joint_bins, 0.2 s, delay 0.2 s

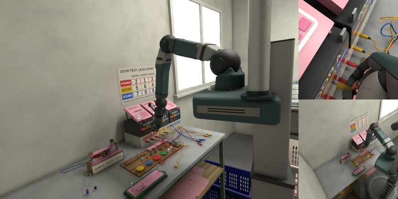R joints 17 60 108 -9 99, 566 -122 108, 52 46 -72, -14 -78 -61, 0, tips 17 36 106, 18 56 109, 7 45 63. Torso joints 824. Camera -76 733 527, 58 -79 -18, -81 -57 -10

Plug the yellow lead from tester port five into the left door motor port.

128 130 123 128 129 0 126 122 133 126 134 133 128 128 127 128
